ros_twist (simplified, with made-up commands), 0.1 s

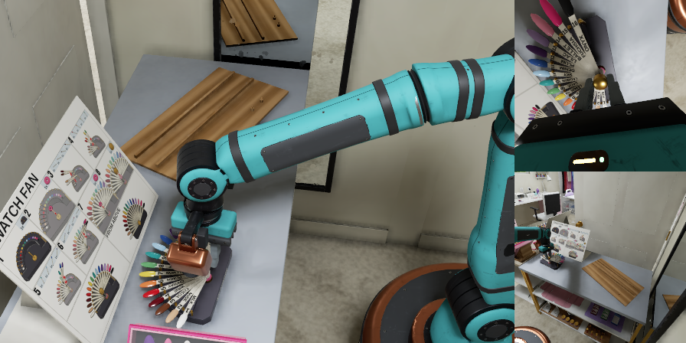R 676 -21 839, 0 0 -100, -93 36 0, 25. Camera 697 738 1729, -11 -74 -66, -99 12 3

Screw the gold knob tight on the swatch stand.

twist: {linear: {x: 0.004, y: 0.000, z: 0.001}, angular: {x: 0.02, y: 0.03, z: -2.06}}
gripper: {position: 0.000}
